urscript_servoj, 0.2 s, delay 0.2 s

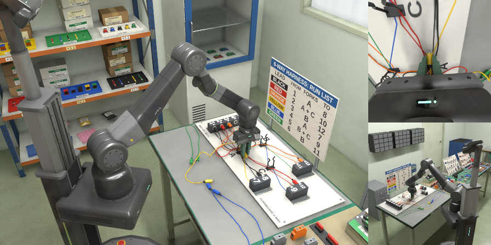R joints -43 61 70 0 50 -81, 536 361 43, 0 0 -100, -82 -57 0, 13. Torso joints 503. Base. Camera 559 -887 1054, -19 80 -56, 98 21 -4
servoj([-0.7580, 1.0573, 1.2145, -0.0029, 0.8717, -1.4141])
rq_move(225)
set_torso([0.503])
set_base([0.000, 0.000, 0.0000])

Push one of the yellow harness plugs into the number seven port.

servoj([-0.7262, 1.0279, 1.2798, -0.0182, 0.8325, -1.4353])
rq_move(255)
set_base([0.000, 0.000, -0.0002])
